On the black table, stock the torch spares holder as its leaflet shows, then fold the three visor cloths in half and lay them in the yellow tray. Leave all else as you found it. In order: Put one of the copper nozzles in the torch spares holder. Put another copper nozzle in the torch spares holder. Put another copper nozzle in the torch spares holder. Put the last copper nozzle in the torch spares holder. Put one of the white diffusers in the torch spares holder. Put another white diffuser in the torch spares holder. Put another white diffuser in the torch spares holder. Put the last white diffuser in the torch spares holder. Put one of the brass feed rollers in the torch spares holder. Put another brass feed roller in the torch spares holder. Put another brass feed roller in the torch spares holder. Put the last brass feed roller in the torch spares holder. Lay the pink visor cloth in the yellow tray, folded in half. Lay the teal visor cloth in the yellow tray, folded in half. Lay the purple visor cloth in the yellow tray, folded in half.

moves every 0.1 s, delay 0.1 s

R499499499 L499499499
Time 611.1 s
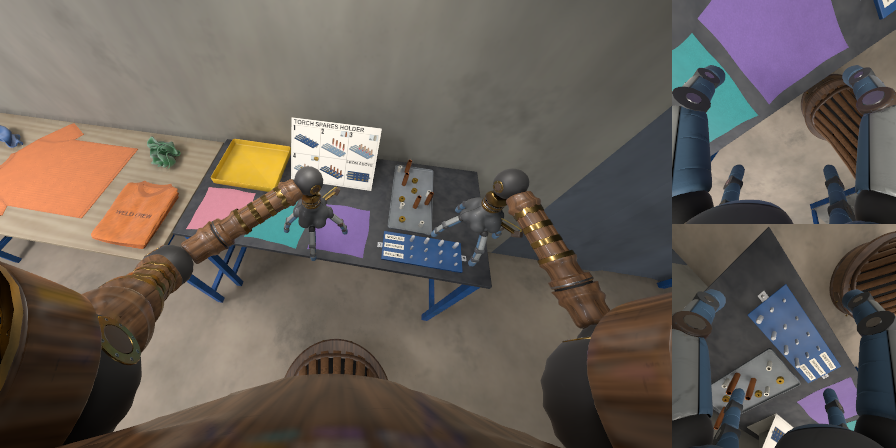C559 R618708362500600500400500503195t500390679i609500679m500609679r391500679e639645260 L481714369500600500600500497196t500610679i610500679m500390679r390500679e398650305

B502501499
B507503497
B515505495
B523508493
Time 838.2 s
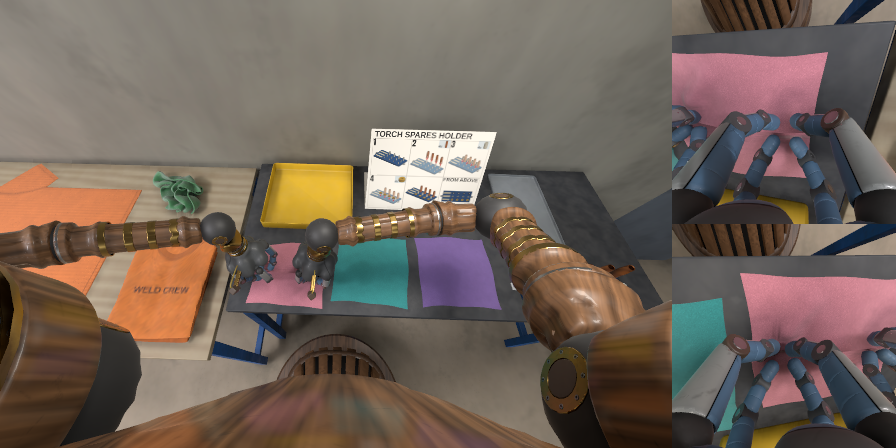C559 R481709324483599501435488575021t500480679i515500680m500520680r476501679e596628329 L440709326517599498427511433026t500524679i521500680m500479679r475499679e343598287

R503502500t500505500i494500499m500493499r505499500 L499503501t500494499i494500499m500506499r506501499
Rt500505500i493500499m500494499r506499500 L498503500t500494499i493500499m500506499r506500499
R503502500t500505500i493499501m500495500r505499500 Lt500495500i494500500m500506500r506501500
R503502500t500506500i492499501m500494500r506499500 L499502500t500495500i495500500m500505500
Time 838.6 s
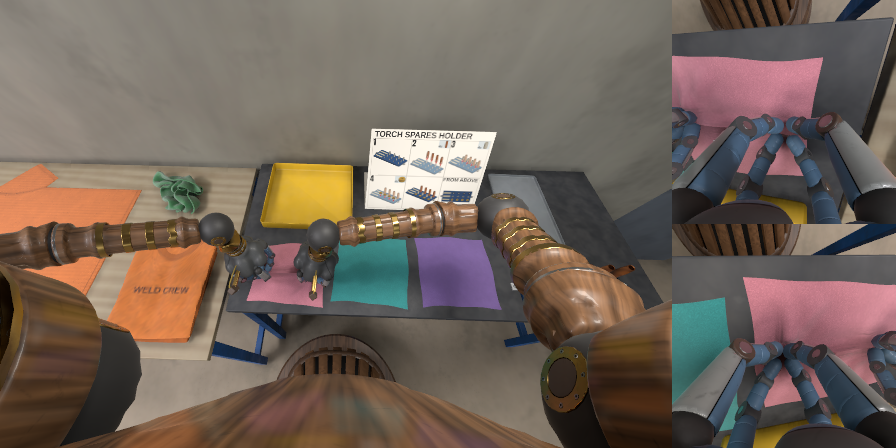C559 R481709324483599501435488575010t500485679i511501680m500514679r482501679e596628329 L440709326517598499427512433012t500517679i514500679m500485679r481499678e342597286

R503502501t500506499i491499498m500493499r506499499 L498502500t500495500i494500499m500506499r505501500
R503503501t500507499i492500497m501492499r507499499 Lt500494500i492499501m500507499r506501500
R504503501t500508499m501490500r508499499 L498503500t500494500i491499501m501508500r506501500
R504503501t500502499m502489499r502498499 L498503500t500493499i490499499m501503498r502501499
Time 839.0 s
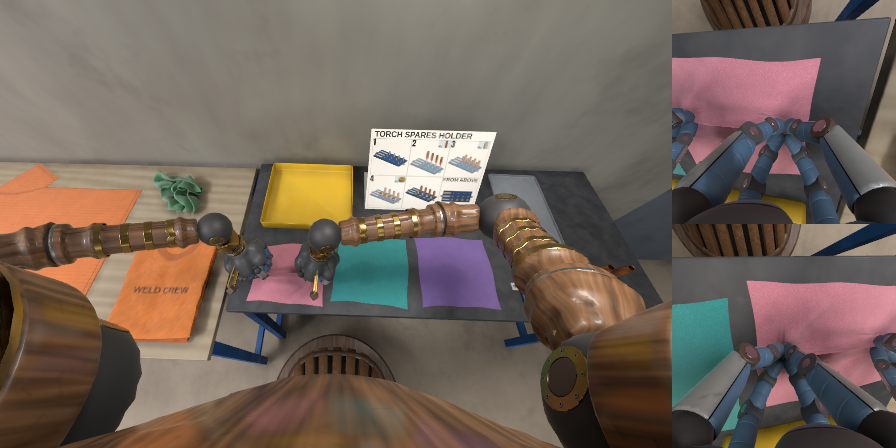C559 R482709324483598501435488575004t500489681i509500683m498512682r485502680e597628329 L439709326518598499427513433007t500513680i511501683m499487681r484498680e342597285

Rt500510495i484500493m502483492r512498494 L498504500t500491498i496499496
Rt500521487i466499480m502465479r528498482 Lt500490499
Rt500531479i451499465m501452465r541498469 Lt500490499i495501496m502507497r504503498
Rt500533476i448499460m502449461r544497465 Lt500486490i475502488m501525487r520503489
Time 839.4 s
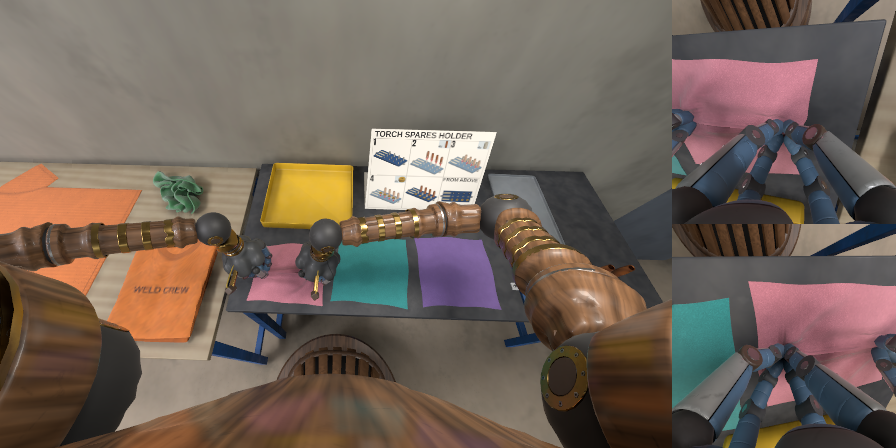C559 R482709324483598501435488575000t500490680i508501683m498510683r486503680e598628329 L438709326518598499427512433005t500508682i511498682m499484682r484497680e341596285

Lt500476481i458503475m501540474r535503477
Lt500467473i447503462m501550461r544503466
Rt500532477 Lt500466475i448501461m502545463r540503468
Lt500467476
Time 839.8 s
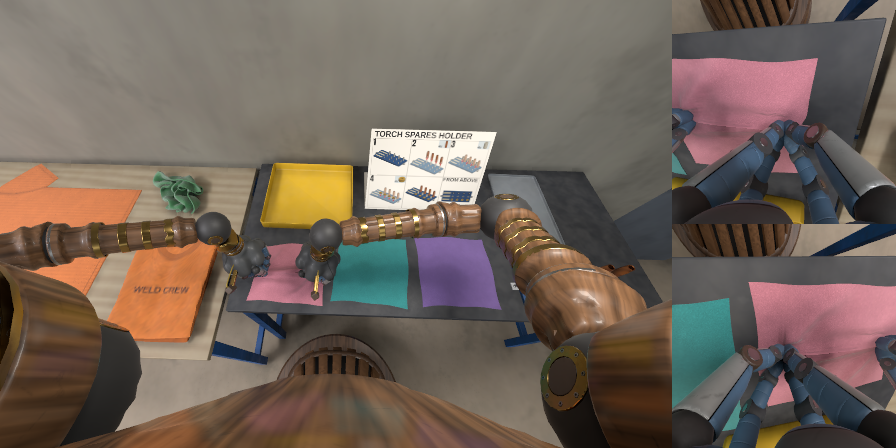C559 R482709324482598501435488575000t500491680i508501683m498509683r487503680e598628329 L438709327518598499427513433000t500509681i508499683m499491680r489497678e341596285

Li449501461
R502501501 L501502500m501543464
R502498501 L501499500
R502495501e500494504 L501496500
R502492500r542498466 L501493500
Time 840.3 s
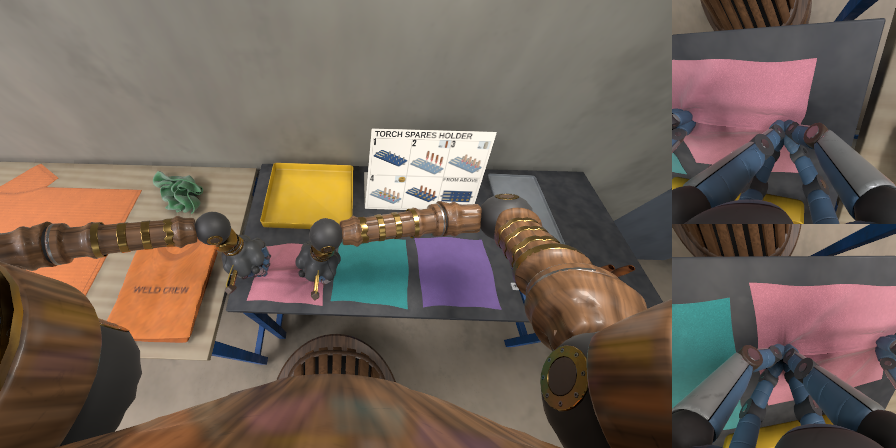C559 R483709324483598501435488575000t500491680i508501683m498509683r488502680e598627328 L438708326518598499427513433000t500509681i508499683m499491680r489499678e341596284

R501490499t500527482i456499469m502456469r536498474 L501491499
R501490498t500521487i464499478m502465478r528498481 L501490498t500469478i452501464m501541468r537501472
R500491498t500517490i471499484m502472484r522498487 L500491499t500472481i456501469m502537472r531499477
R501492499 L500492499t500478486i464501478m502530480r524499484
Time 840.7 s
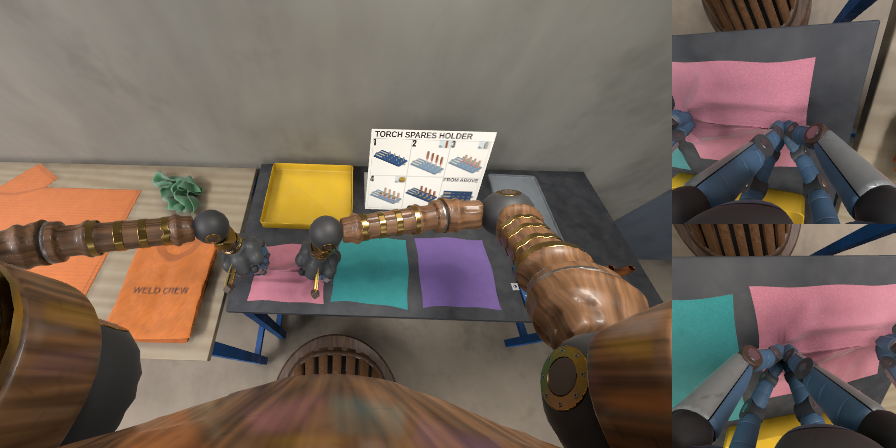C559 R483705323483599501435488575000t500491680i508501683m498510684r487502680e598625330 L438705326518598499427513433000t500509681i508499683m498491680r491501677e341593284

R501492499r523498486 L501492499t500479487i467501480m502528482r522499486
R501493499m502471483 L502493499t500476485i462501476m502532478r526499482
L502496499t500480487i469501481m502527482r522499486
Lt500479487i472501478m502529481r523499485
